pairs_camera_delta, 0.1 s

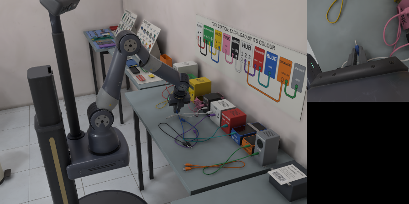R 126 45 1690, -6 64 77, 97 -13 19, 10. Base. Camera 1638, -4 -89 -45

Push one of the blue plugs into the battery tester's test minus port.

position x=+0 y=-36 z=-3 rotation rx=+0.1 ry=+3.1 rz=+1.6 grip=-10 | base forward=+0 left=+0 turn_left=+0.0
